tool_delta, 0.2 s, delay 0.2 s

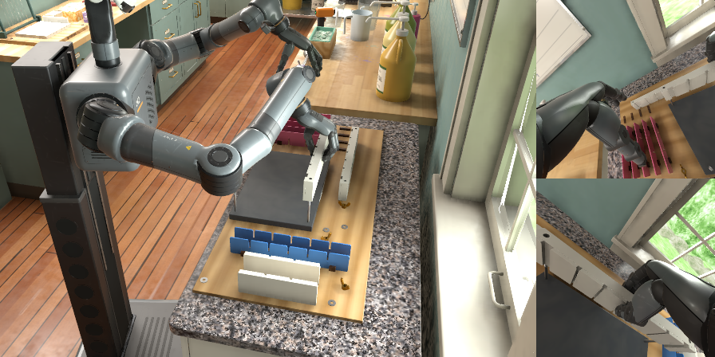R 148 722 1233, 1 100 0, 98 -1 -22, 18, tips 17 27 123, 25 61 124, 6 61 124, -14 61 120. L 96 593 1507, 0 100 0, -100 0 2, 96, tips 17 13 122, 29 -106 123, 6 -107 125, -18 -107 121. Base. Camera 874, 0 55 84, 100 0 0

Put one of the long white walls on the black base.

R500500507500500500485t504533486i498480491m500489496r500496498 L500500500 B500500500
